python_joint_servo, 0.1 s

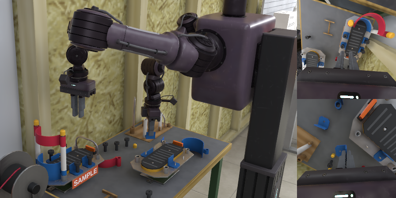R joints 90 21 -120 107 -60 -9 131, 385 -54 102, 0 0 -100, -69 73 0, 2. L joints 119 56 -121 109 -79 12 -121, 467 296 278, 0 0 -100, 99 17 0, 13. Torso joints 781. Base. Camera -336 1147 760, 49 -80 -34, -84 -54 5
right.servo_j([1.573, 0.361, -2.099, 1.867, -1.048, -0.159, 2.278])
right.gripper.move(0.002)
left.servo_j([2.072, 0.985, -2.106, 1.897, -1.379, 0.206, -2.108])
left.gripper.move(0.013)
torso.move(0.781)
base.move(0.000, 0.000, 0.000)

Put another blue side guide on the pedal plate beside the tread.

right.servo_j([1.628, 0.272, -2.099, 1.967, -1.064, -0.153, 2.041])
right.gripper.move(0.000)
left.servo_j([2.070, 0.984, -2.106, 1.897, -1.377, 0.204, -2.108])
torso.move(0.782)
